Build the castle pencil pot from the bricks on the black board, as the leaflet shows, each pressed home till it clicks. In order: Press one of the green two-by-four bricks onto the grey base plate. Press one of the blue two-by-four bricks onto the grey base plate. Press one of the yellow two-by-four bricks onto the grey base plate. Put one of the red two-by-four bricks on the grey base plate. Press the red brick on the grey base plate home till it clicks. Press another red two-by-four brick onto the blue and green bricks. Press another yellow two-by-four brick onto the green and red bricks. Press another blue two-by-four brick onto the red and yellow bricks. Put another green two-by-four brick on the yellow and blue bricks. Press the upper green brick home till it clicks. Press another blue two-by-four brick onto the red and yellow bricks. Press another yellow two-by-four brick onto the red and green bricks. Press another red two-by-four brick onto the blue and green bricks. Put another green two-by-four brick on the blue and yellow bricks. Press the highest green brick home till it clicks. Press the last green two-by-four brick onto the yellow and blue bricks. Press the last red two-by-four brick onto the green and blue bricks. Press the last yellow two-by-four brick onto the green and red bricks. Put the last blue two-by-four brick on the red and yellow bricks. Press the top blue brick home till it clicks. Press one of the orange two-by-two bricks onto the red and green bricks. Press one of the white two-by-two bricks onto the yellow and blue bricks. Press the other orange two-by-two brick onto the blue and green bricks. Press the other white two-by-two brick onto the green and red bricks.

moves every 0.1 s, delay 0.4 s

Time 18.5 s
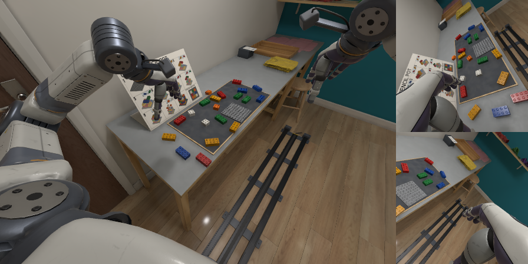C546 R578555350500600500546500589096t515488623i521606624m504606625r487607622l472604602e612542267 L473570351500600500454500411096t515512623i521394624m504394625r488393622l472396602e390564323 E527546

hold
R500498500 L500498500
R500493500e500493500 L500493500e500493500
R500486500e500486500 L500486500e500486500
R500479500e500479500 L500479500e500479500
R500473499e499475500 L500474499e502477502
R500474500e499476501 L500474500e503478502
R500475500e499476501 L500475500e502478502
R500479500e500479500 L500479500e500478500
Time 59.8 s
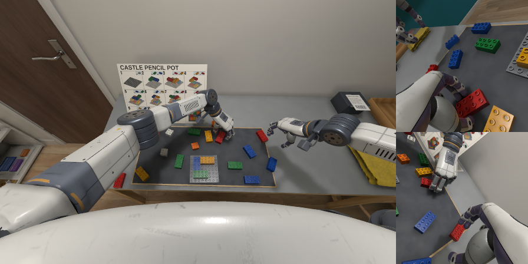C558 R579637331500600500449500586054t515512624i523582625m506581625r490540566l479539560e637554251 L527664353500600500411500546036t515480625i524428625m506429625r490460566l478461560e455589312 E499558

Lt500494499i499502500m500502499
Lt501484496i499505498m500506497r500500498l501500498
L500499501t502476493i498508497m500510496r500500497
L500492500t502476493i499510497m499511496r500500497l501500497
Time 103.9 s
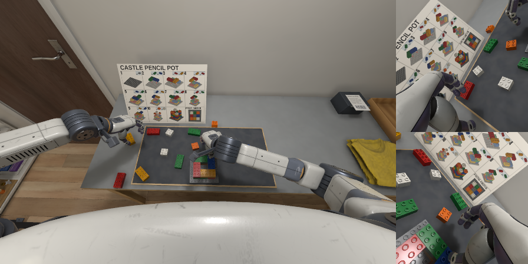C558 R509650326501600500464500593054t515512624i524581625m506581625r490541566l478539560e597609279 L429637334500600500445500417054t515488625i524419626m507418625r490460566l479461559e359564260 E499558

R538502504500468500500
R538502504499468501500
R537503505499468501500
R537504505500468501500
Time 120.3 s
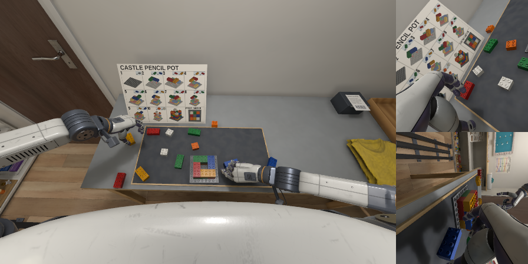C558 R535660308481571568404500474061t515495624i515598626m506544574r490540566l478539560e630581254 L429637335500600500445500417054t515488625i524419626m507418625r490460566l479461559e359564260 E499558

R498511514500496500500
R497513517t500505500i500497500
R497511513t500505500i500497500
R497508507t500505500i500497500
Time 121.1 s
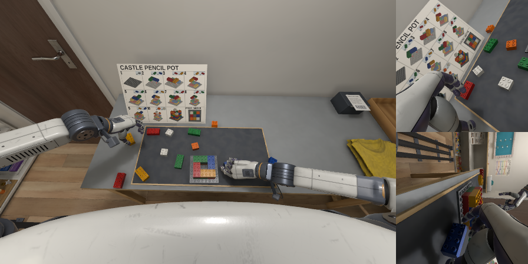C558 R534664313479571567405500470052t515502624i515593626m506544574r490540566l478539560e628582260 L429637334500600500445500417054t515488625i524419626m507418625r490460566l479461559e359564260 E499558

Rt500504500i500497500
Rt500504500i500497500
Rt500504500i500497500
Rt499500500i499500500
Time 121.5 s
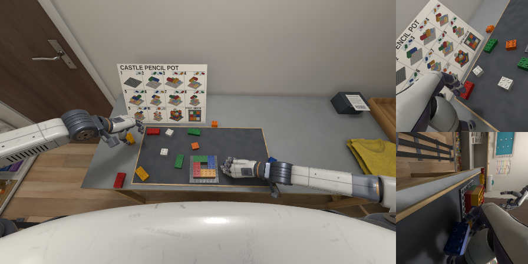C558 R534665314479571567404500470045t515507624i516589626m506544574r490540566l478539560e627583262 L429637335500600500445500417054t515488625i524419626m507418625r490460566l479461559e359564260 E499558

R500499500t500510500i500490500m500500499r500500499l501500499
R500495500t501521497i501478498m500500497r500500497l501500497
R500491500499500499500t502529495i502471496
R499490501495500498500m500500497r500500497l501500497
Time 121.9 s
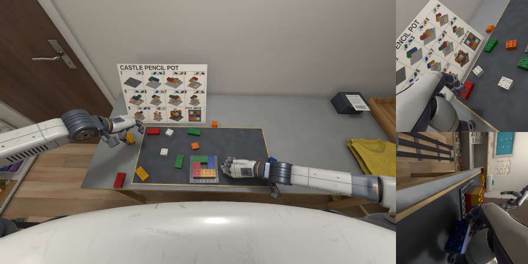C558 R534665314479571567405500470040t515511624i516587626m506544574r490540566l478539560e627583262 L429637335500600500445500417054t515488625i524419626m507418625r490460566l479461559e359564260 E499558

R499491502489500497500t502529494i503470495m500500497r500500497
R499494503485500496500m500500497r500500497l500500498
R499496504482500494500m500500497r500500497l500500498
R499498503481499494500e484465553
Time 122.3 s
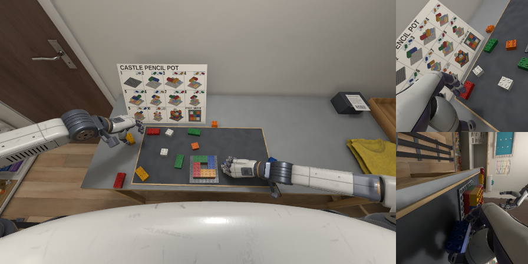C558 R534664314479571567405500470037t515513625i515585626m506544572r490540564l479539557e627582262 L429637335500600500445500417054t515488625i524419626m507418625r490460566l479461559e359564260 E499558

R499498503482499494500m500500497r500501497l500501498
R499499502485500495500
R500499503488500495500m500500497l500501498e478469539
R501499503490500496500e483480525
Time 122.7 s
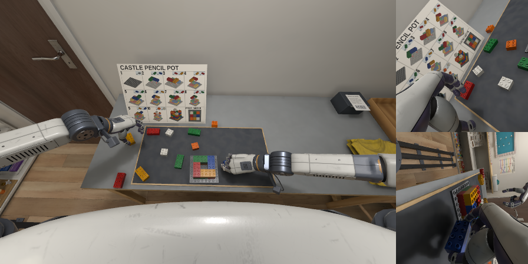C558 R533662314483582554405499470037t515513625i515585626m506544568r490540560l479539555e626572276 L429637334500600500445500417054t515488625i524419626m507418625r490460566l479461559e359564260 E499558

R501499503490500496500m500501498r499501499l500501499
R499499501490501497500
R498499501490500497500
R499500502488500497500r500502499
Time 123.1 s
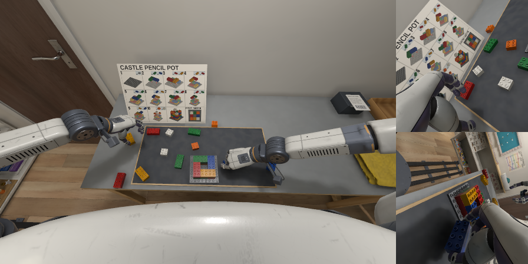C558 R533661315488593536405500470037t515513625i515585626m506544565r490540558l479541552e619559293 L429637334500600500445500417054t515488625i524419626m507418625r490460566l479461559e359564260 E499558

R499500504481500494500e493513505
R498500506474501492500e484513514
R497501507469500490500e474513523
R497502507467500490500e467514527
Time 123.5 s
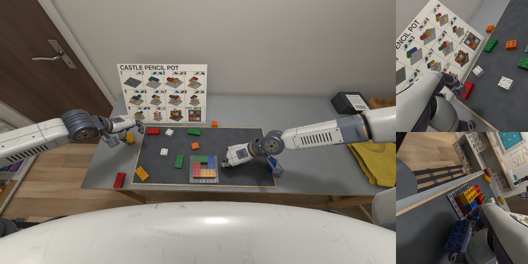C558 R534661315493597524405501470037t515513625i515585626m506545563r490541557l478541551e616558297 L429637335500600500445500417054t515488625i524419626m507418625r490460566l479461559e359564260 E499558

R497503507467500489500e462516528
R498503506468500489500
R498504506468500489500e459529519
R498506505469500490500
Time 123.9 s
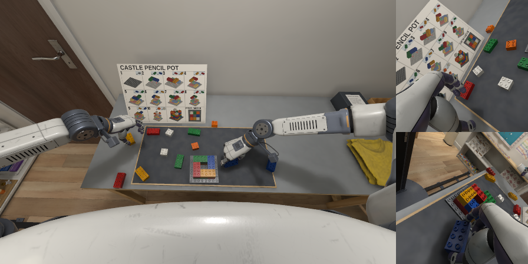C558 R534662316502600494405500470037t515513625i515585626m506545563r490543556l478542551e611563301 L429637335500600500445500417054t515488625i524419626m507418625r490460566l479461559e359564260 E499558

R498510503475500492500
R499512502483500495500
R500511501492500497500
R501508500
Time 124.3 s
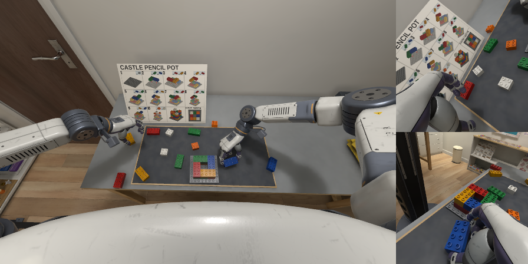C558 R533662317515587453405500470037t515513625i515585626m506545563r490543556l478542551e596570310 L429637334500600500445500417054t515488625i524419626m507418625r490460566l479461559e359564260 E499558

hold
hold
hold
Rt500520497i502479498
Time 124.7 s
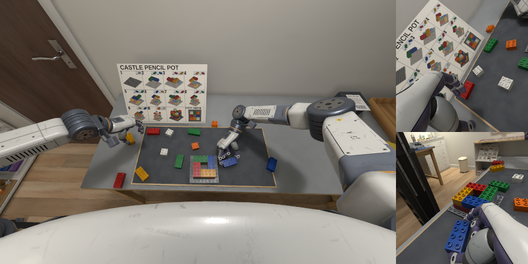C558 R533665317521571432405500470037t515513625i515585626m506545563r490543556l478542551e584581313 L429637334500600500445500417054t515488625i524419626m507418625r490460566l479461559e359564260 E499558

Rt500506500i500494500
Rt500499500i500501500
Rt501497500i500503500
Rt501494500i500505500m500500501
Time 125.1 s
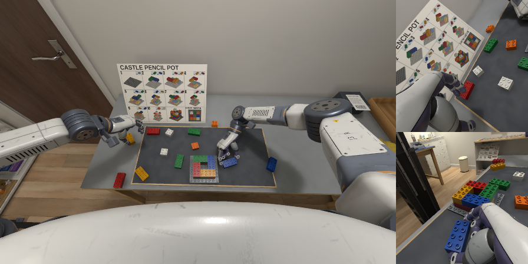C558 R533666317521571432405500470037t515513625i515585626m506545563r490543556l478542551e583581313 L429637334500600500445500417054t515488625i524419626m507418625r490460566l479461559e359564260 E499558

Rt500486500i500511500m500499505r500499502l500498504
Rt500489500i500508500m500500506r500498506l500499503
Rt500495499i500501499m500500506r500499504l501498504
Ri500497500m500500506r500497504l501498503
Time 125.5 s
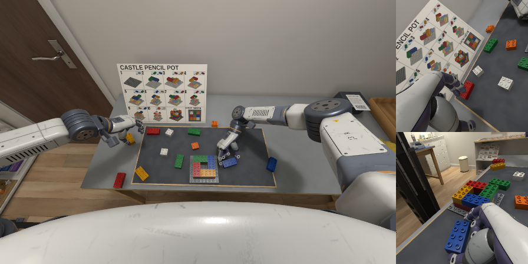C558 R533666317521571432405500470042t515510625i515588626m506545563r490543556l478542551e583581313 L429637334500600500445500417054t515488625i524419626m507418625r490460566l479461559e359564260 E499558

Rt500501500m500499505r500498504l501499503
hold
Rl500500502
Rm500500501r500501501
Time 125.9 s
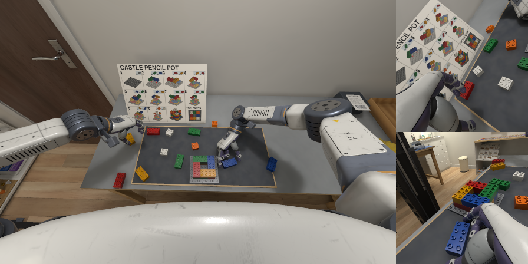C558 R533666317521571433405500470056t515499624i515595625m506544570r490541561l478539555e583581313 L429637334500600500445500417054t515488625i524419626m507418625r490460566l479461559e359564260 E499558

R499499502r500501501l500500501
R499496503r500501501
R498492507
R497488509r500500501
R496485512
R496483512
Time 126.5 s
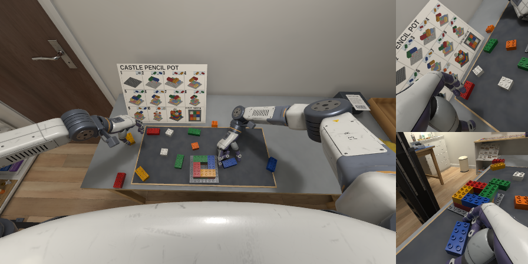C558 R533666317521571432405500470054t515500625i515594626m506543574r490540565l478538559e583581313 L429637335500600500445500417054t515488625i524419626m507418625r490460566l479461559e359564260 E499558

R497481509
R499480503
R500479500
R501481500
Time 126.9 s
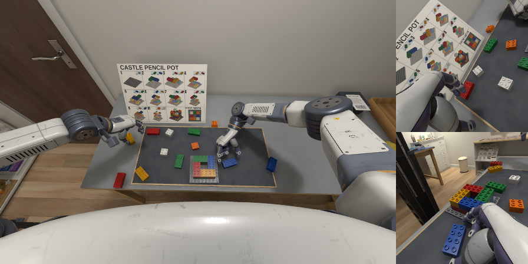C558 R532662320521571432405500470054t515500625i515594626m506543574r490540566l478539559e583579314 L429637335500600500445500417054t515488625i524419626m507418625r490460566l479461559e359564260 E499558

R501488500
hold
hold
hold
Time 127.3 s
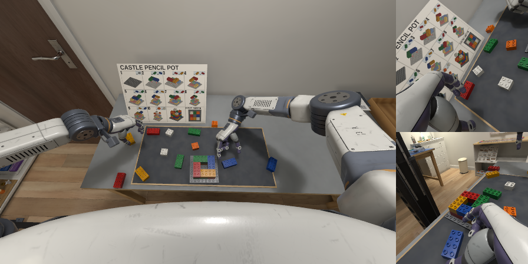C558 R531655322521571433405500470054t515500625i515594626m506543574r490540566l478539559e585575315 L429637334500600500445500417054t515488625i524419626m507418625r490460566l479461559e359564260 E499558

Ri501501500m500500501
Rt500497500i503504500m499502513
Rt500492499i506508499m499512534
Rt500490499i507509499m499542546
Rt500492499i506507499m501552534
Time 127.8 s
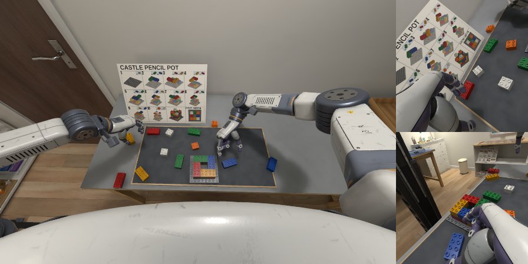C558 R531652323521571433405500470054t515500625i515594626m506543574r490540566l478539559e586573315 L429637334500600500445500417054t515488625i524419626m507418625r490460566l479461559e359564260 E499558

Rt500496499m501543513
Rm501525502
Rm500513500
Rt500499500m500506500
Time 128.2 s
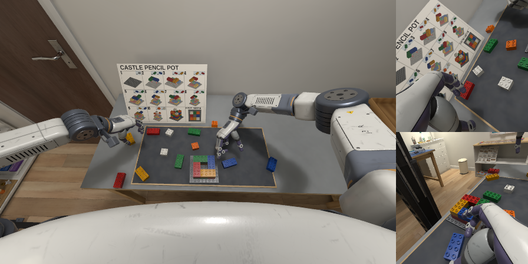C558 R531652322521571432405500470082t515490624i522604625m505569620r490540566l478539559e586574315 L429637334500600500445500417054t515488625i524419626m507418625r490460566l479461559e359564260 E499558

hold
Rt500502501i500499501m500499500
R500499499502502499500t500512502i500488501m500488500
R500497499505506496500t500512501i500486501
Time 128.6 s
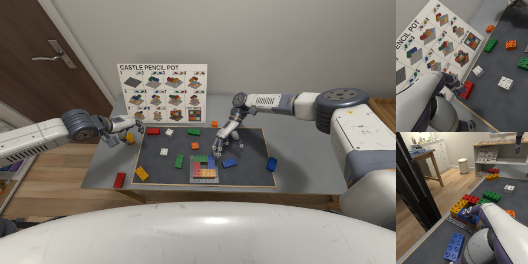C558 R531652322521571432405500470096t515488623i524606624m506606625r490540566l478539559e586574315 L429637335500600500445500417054t515488625i524419626m507418625r490460566l479461559e359564260 E499558

R501496498510511492500t500513500i500488500m500488500
R502496496514516490500t500510500i500489500m500488500e530473492
R502497495517519489500t500511500i500490500m500488500
R502498494518521489500t500507500i500496500m500495500
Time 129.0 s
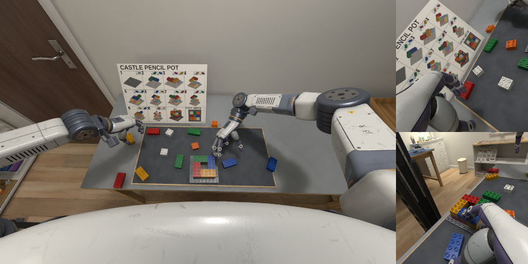C558 R531652322521571433404501471088t515495625i524597626m506599625r490540566l478539559e587573315 L429637334500600500445500417054t515488625i524419626m507418625r490460566l479461559e359564260 E499558

R502499494518523489500t500504500i500497500m500496500
R502500494518524490500t500502500e527474484
R502500495518524492500t501510499i499493499m500494499r500501498l501501499e523481484
R502501495517524493500t500504500i500498500m500498500r500500499l500501500e520484485
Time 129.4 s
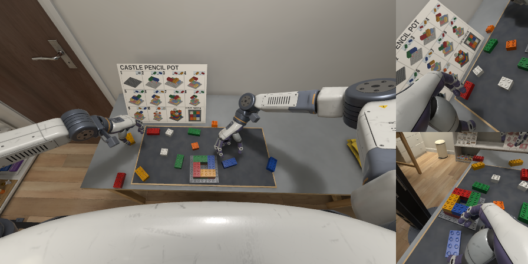C558 R532651321518580443402518494060t515509625i524583626m506584625r490540566l478539559e597564312 L429637334500600500445500417054t515488625i524419626m507418625r490460566l479461559e359564260 E499558

R502501495515524494500t500498500i500501500m500501500r500500501l500500501e514485489
R501501494514522496500r500500501e513495488
R500502494513521497500t500497500i500502500e517512482
R501503494514523497500
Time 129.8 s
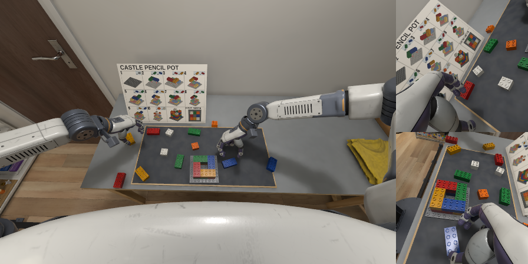C558 R533651320514590458408528529048t516516624i523578625m506580625r490540565l479539559e607555306 L429637335500600500445500417054t515488625i524419626m507418625r490460566l479461559e359564260 E499558

R502504495515526497500
R503504495516528499500
R502505495515528500500
R502505496514526501500
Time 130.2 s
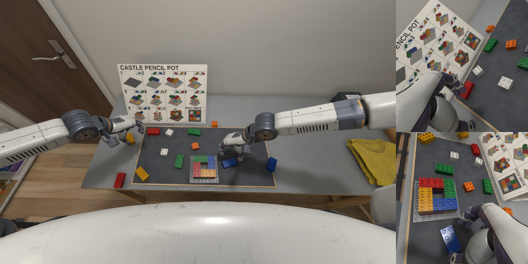C558 R533652318509595472423525559054t515512624i524581625m506581625r490540566l478539560e613553301 L429637334500600500445500417054t515488625i524419626m507418625r490460566l479461559e359564260 E499558

R501506497512523501500
R501507498510518501500
R501507498507513501500
hold
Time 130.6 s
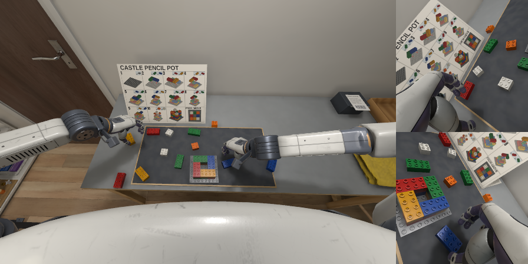C558 R533654316503599488449512585054t515512624i524581625m506582625r490540566l478539560e619566291 L429637335500600500445500417054t515488625i524419626m507418625r490460566l479461559e359564260 E499558

hold
R500501501500500500500
R500501500
hold
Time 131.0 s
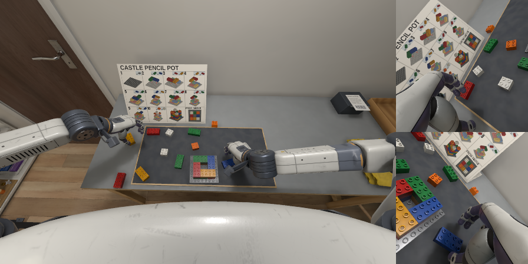C558 R533656316500600500469500595054t515512624i524581625m506582625r490540566l478539560e619576286 L429637335500600500445500417054t515488625i524419626m507418625r490460566l479461559e359564260 E499558

R499505500t500506500i500495500m500495500e497501504
R498514500500501500500e494506505
R498520500i500495500m500495500
R499519500t500504500i500495500m500495500
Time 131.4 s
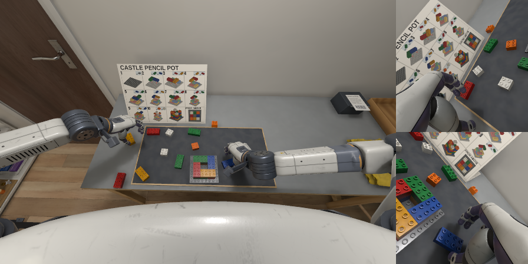C558 R533656316500600500470500595054t515512624i524581625m506582625r490540566l478539560e619577286 L429637334500600500445500417054t515488625i524419626m507418625r490460566l479461559e359564260 E499558

R500514500t500504500i500495500m500495500
R500509500t500504500i500495500m500495500
R500505500t500504500i500495500m500495500
R499503500t500504500i500495500m500495500
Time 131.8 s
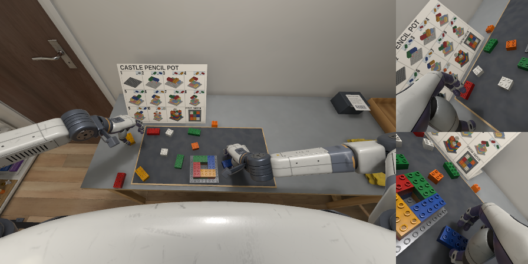C558 R533662316500600500471500596043t515518624i524576625m506576625r490540566l478539560e617579287 L429637334500600500445500417054t515488625i524419626m507418625r490460566l479461559e359564260 E499558

Rt500504500i500495500m500495500
R500500500t499500500i500497500m500495500
Rt500508498i500497499m500497499r500500499l500500499
Rt501517496i499493498m500494497r500500497l501500497
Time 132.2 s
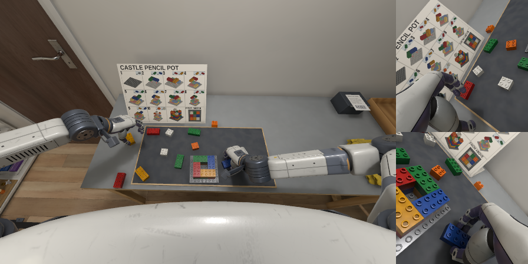C558 R533665316500600500471500596032t515523624i524569625m506569625r490540566l478539560e616581287 L429637335500600500445500417054t515488625i524419626m507418625r490460566l479461559e359564260 E499558

R500497500t502525493i499490497m500491496
R500490500t502523493r500500497l501501497
R497479500500501500500t502523493i498488497m500489496r500500497l501501497
R493469498500502500500r500500497e501490506
R483466493500505500500r500500497l500500498e492497513
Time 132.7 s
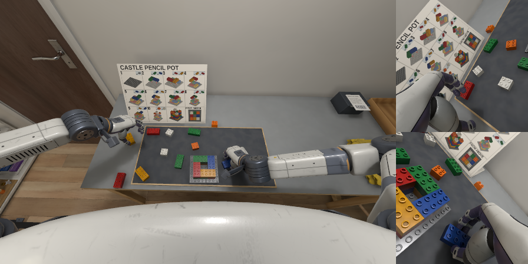C558 R533665316500600500471500596027t515525624i524567625m506567625r490540564l479539558e616581287 L429637335500600500445500417054t515488625i524419626m507418625r490460566l479461559e359564260 E499558

R471469488500508500500e478509522
R460476483500510500500t503523493r500501497l500500498
R454482481500511500500
R451489480500511499500e441537527
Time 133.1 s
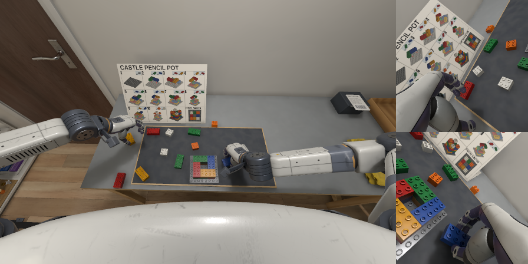C558 R531656315500600500472500596026t515526624i524567626m507567625r490540561l479540554e617579287 L429637335500600500445500417054t515488625i524419626m507418625r490460566l479461559e359564260 E499558

R450494479500511499500m499489496r499501499l500501499e434538522
R455500481500511500500e438535514
R465507485500509500500
R478511491500506500500r500501499l500501499
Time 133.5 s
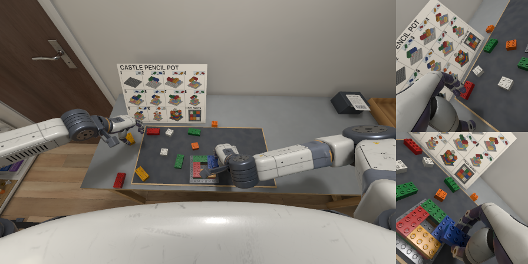C558 R516647309499600500485500599026t515526624i523567626m507567625r490541558l479540552e605586296 L429637334500600500445500417054t515488625i524419626m507418625r490460566l479461559e359564260 E499558

R490510496500503500500
R498507499
hold
hold
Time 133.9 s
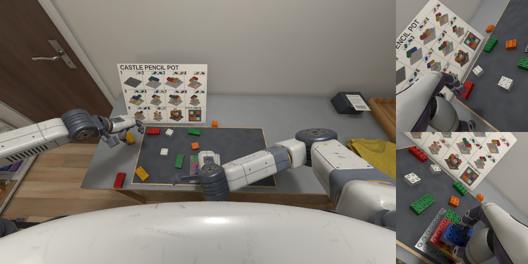C558 R501648303500600500498500600026t516526624i523567626m506567625r490542557l478541552e583599302 L429637334500600500445500417054t515488625i524419626m507418625r490460566l479461559e359564260 E499558

hold
R499502500
R499505500500499501500
R500506500
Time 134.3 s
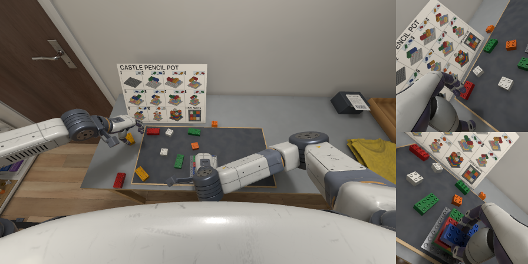C558 R499650302500600500500500600026t516526624i523567626m506567625r490542556l478542551e579602301 L429637335500600500445500417054t515488625i524419626m507418625r490460566l479461559e359564260 E499558

R501505500
R500504500
R500503500
R500502500
hold
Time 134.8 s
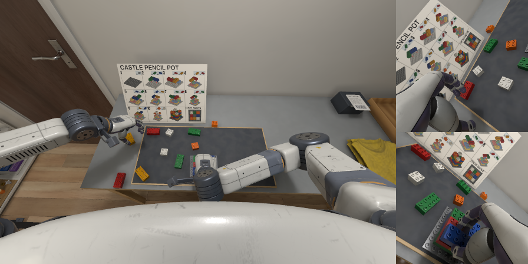C558 R499652302499600500499500600026t516526624i523567626m506567625r490542556l478542551e579602301 L429637334500600500445500417054t515488625i524419626m507418625r490460566l479461559e359564260 E499558

hold
R501501500
R502500500
hold
R501501500
hold
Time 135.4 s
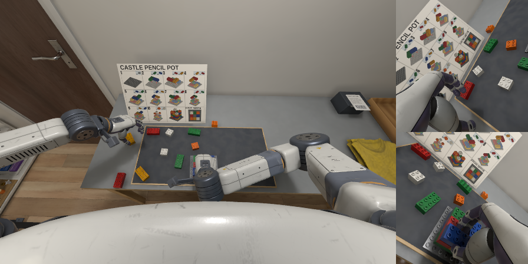C558 R499653302499600500499500600026t516526624i523567626m506567625r490542556l478542551e580602300 L429637335500600500445500417054t515488625i524419626m507418625r490460566l479461559e359564260 E499558

hold
hold
R500505500t503533487i498482494m499484493
R500509500t504540482i498478492m499480491
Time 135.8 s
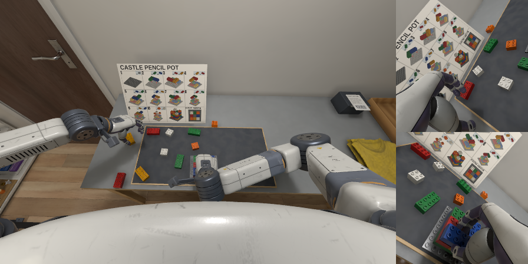C558 R499653302499600500499500600026t516526624i523567626m506567625r490542556l478542551e580602300 L429637334500600500445500417054t515488625i524419626m507418625r490460566l479461559e359564260 E499558

R500512500t505541481i497477492m499479491r500501500
R501515500t505541481
R501515500e500501498
R501514500
R501514500
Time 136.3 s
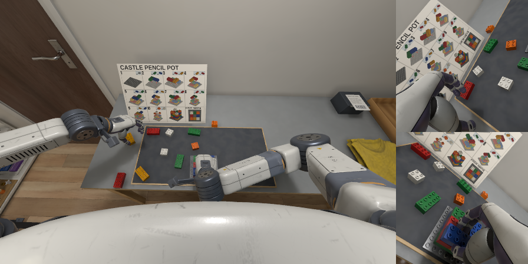C558 R499654302498600500499499600025t515526624i524566625m505566624r490542556l478542551e580603300 L429637335500600500445500417054t515488625i524419626m507418625r490460566l479461559e359564260 E499558

hold
hold
hold
hold
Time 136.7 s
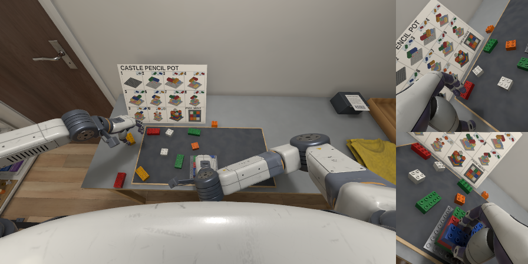C558 R499655303498600501499499600025t514526624i523566625m504566624r490543556l478542551e580603301 L429637335500600500445500417054t515488625i524419626m507418625r490460566l479461559e359564261 E499558

R502507500t503523493i499489497m501490497
R502501500t500501500i500499500m500499500
R501500500t500498500i500502500m500502500
Rt500496500i500504500m499504500
R501500499t500491499i500510500m500511500r500499502l500499501
R501497499t500486500i500515500m501516501r500500504l501497503
R501487500t500491501i501513500m502510501r500499504l501498505
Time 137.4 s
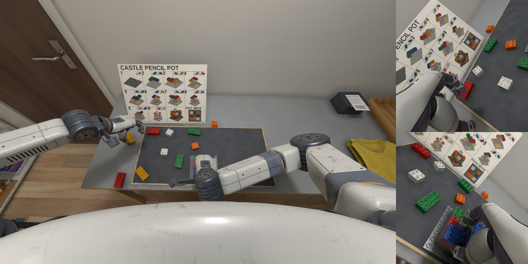C558 R499654303498600501499499600027t515524624i523566625m504566624r490543556l478542551e580602300 L429637335500600500445500417054t515488625i524419626m507418625r490460566l479461559e359564260 E499558

R504477503500499500500t500497501i501505500r500499503e505490507
R520473508500496500500r500497504l500500502e525477507
R538474514500492500500m501500500r500498505l500500502e549464502
R552478519500489500500i500499500r500499503e568454490
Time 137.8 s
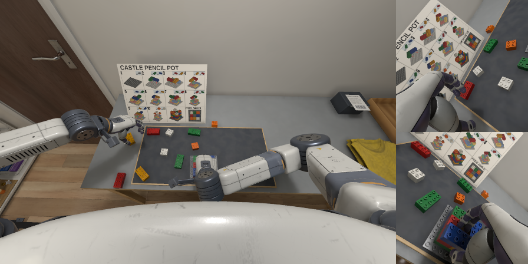C558 R499654302499600500499500600047t514515624i523577626m504577625r490542558l478540552e580603300 L429637335500600500445500417054t515488625i524419626m507418625r490460566l479461559e359564260 E499558

R557482521500489500500r500500502l500500502e575449479 L502499498
R559486521500489500500e572447466 L502498490500502500500
R558489520500490500500l500500502e567448456 L503498480500504500500
R559490520500490500500e559449447 L505505465500506500500
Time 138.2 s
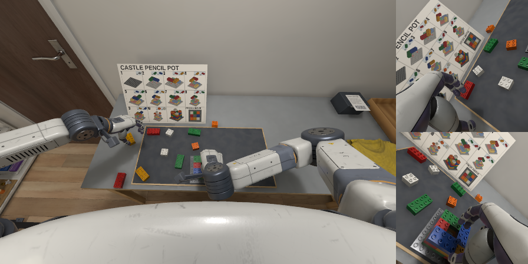C558 R506645304499600500494500600055t514512625i524582626m506581625r490540564l479539556e589595302 L429637334500600500445500417054t515488625i524419626m507418625r490460566l479461559e359564260 E499558

R558491520500490500500e549453443 L507514455500507500500
R560493522500490500500e539458441 L508524449500508500500
R559494522500490500500e530464443 L508530451500508500500
R559496522500489500500 L507535458499507500500
